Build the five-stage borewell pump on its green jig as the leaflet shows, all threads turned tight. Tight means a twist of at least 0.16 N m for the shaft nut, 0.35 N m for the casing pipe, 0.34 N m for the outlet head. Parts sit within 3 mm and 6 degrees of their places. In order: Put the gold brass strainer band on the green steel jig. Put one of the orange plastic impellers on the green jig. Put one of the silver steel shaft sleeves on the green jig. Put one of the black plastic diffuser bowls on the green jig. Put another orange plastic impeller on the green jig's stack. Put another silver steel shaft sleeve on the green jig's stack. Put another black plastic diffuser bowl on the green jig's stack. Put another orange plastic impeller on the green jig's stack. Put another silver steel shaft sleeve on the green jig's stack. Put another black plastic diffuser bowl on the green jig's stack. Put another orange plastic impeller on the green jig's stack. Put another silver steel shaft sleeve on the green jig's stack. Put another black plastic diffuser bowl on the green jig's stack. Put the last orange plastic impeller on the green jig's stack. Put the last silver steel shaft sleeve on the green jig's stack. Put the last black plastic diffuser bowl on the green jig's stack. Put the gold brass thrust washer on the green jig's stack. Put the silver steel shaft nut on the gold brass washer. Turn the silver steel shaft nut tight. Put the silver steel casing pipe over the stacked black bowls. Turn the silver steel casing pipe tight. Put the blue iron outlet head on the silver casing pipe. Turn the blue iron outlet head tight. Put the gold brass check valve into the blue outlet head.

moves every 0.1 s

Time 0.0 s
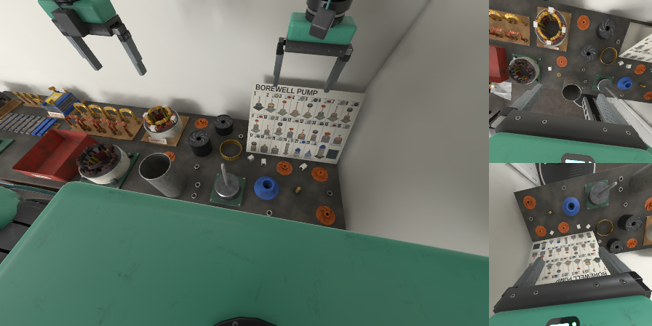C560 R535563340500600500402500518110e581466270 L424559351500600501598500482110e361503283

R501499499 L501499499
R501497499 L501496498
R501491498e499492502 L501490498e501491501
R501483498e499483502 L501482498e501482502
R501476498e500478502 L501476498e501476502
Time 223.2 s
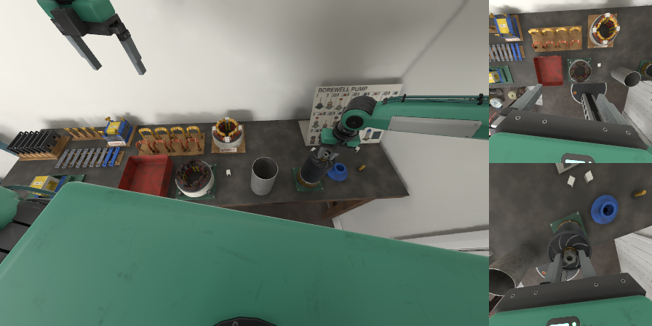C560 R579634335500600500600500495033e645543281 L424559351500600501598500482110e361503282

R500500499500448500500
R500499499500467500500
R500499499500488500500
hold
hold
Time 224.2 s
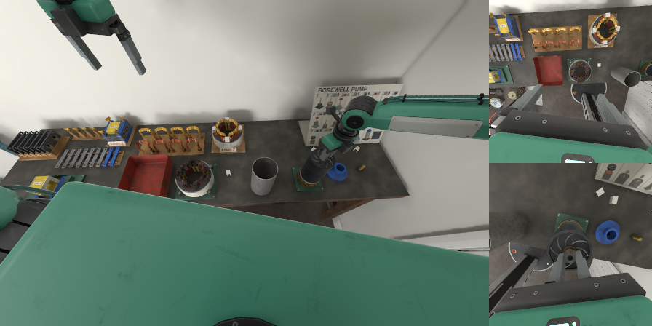C560 R579634335500600500591500541021e645542281 L424559351500600501598500482110e361503282

R500500498500534500500e498500502
R500500498500549500500
R500500499501555500500
R501500499501556499500e500501501
R502500499500555499500
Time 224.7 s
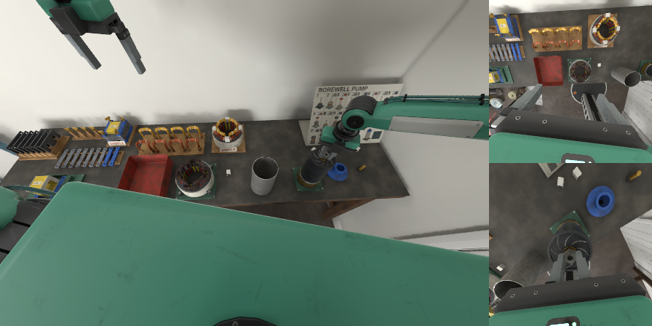C560 R578634335499600500589501454021e646543281 L424559351500600501598500482110e361503282

R502500499500555499500e499499502
R502500498500555499500
R503500498500555499500e498500502
R503500497500555499500
R504500497500555499500
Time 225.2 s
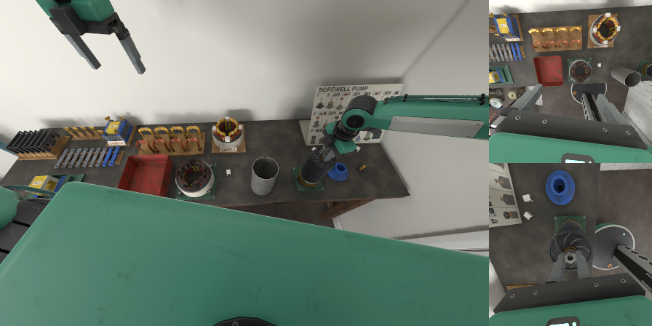C560 R578634335499600501509501400021e646542281 L424558351500600500598500482110e361503282

R504500496499555499500e500500501
R504500496499555499500e499498502
R504500495499556499500e498500502
R504500495499555499500e498502502
R503500494499555499500e501502500
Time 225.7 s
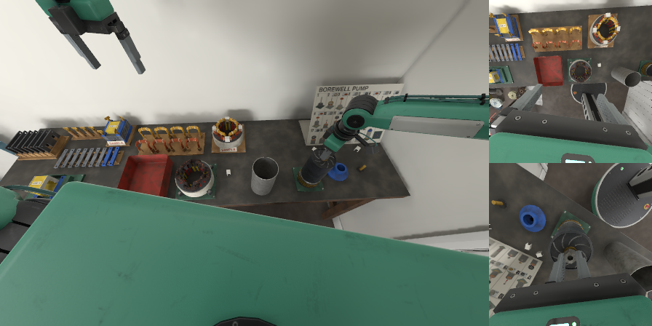C560 R579634336499600501421500439021e646543280 L424558351500600500598500482110e361503281

R503500494499555499500e499502502
R503500493499555499500e500501501
R502500493499555499500e500502501
R502500493499556499500e500502501
R501500493499555500500e499501501
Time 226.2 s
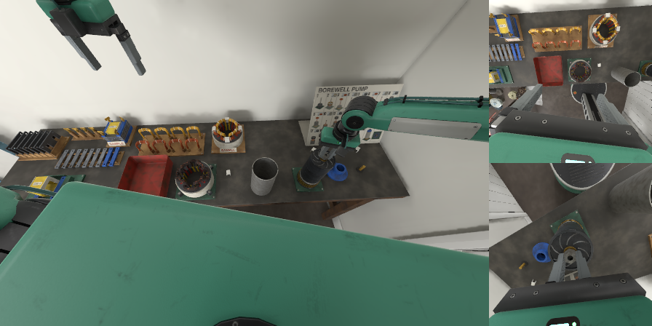C560 R579634336500600501406499535021e646544280 L424559351500600500598500482110e360503281

R500500493499555500500e500502501
R500500493499555500500e500503501
R499500493499555500500e499502502
R499500493499554500500e500502501
R499500494499555500500e501503500
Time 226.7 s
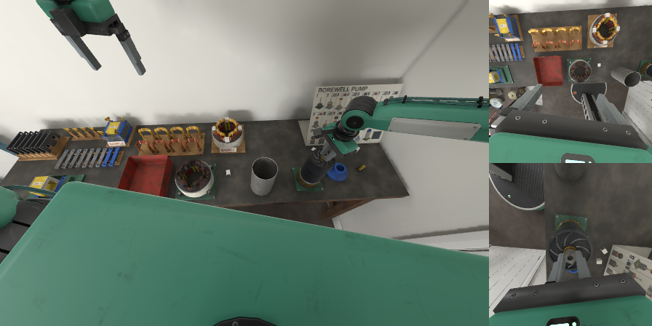C560 R579635336500600501479499598021e646545280 L424559351500600501598500482110e360504282

R498500494499544500512e500502501
R498499495499521500500
hold
hold
R501500500500488501500
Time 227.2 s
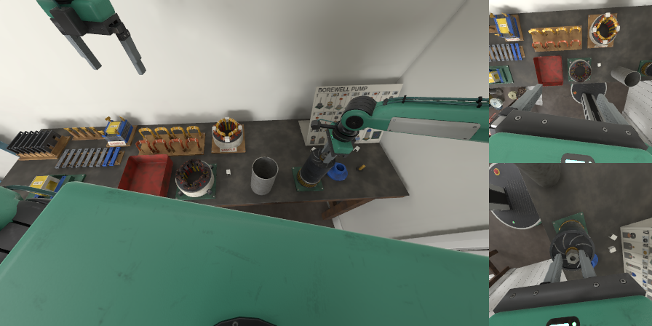C560 R579634335500600500507500600033e646545281 L424559351500600501598500482110e361503283

R501500500500466501500
R500500499500450500500e500498501
R500499499500446500500
R500499499500445500500e498498502
R500499499500445501500
